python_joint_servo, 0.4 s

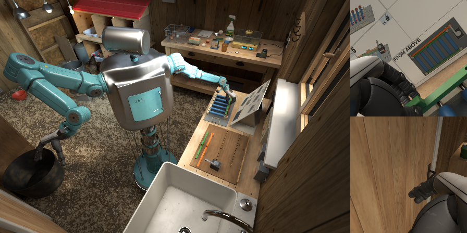R joints -10 135 7 130 -97 94 11, 352 -489 507, 50 -41 -76, -63 -78 0, 96, tips 15 -12 123, 21 106 124, 4 106 125. L joints -37 35 53 60 79 -38 -40, 76 733 81, 1 1 -100, -77 -64 -1, 7, tips 15 -35 124, 24 -57 126, 6 -57 125. Torso joints 476. Base. Camera 919 -201 1139, -62 30 -72, 46 89 -2
right.servo_j([-0.176, 2.353, 0.124, 2.263, -1.697, 1.645, 0.198])
right.gripper.move(0.096)
right.move_thumb(0.015, -0.012, 0.123)
right.move_index(0.021, 0.106, 0.124)
right.move_middle(0.004, 0.106, 0.125)
left.servo_j([-0.646, 0.610, 0.926, 1.050, 1.381, -0.661, -0.701])
left.gripper.move(0.007)
left.move_thumb(0.015, -0.035, 0.124)
left.move_index(0.024, -0.057, 0.126)
left.move_middle(0.006, -0.057, 0.125)
torso.move(0.476)
base.move(0.000, 0.000, 0.000)

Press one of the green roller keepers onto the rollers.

left.servo_j([-0.609, 0.627, 0.955, 0.962, 1.484, -0.724, -0.856])
left.gripper.move(0.000)
left.move_thumb(0.017, -0.053, 0.117)
left.move_index(0.022, -0.047, 0.121)
left.move_middle(0.005, -0.049, 0.121)
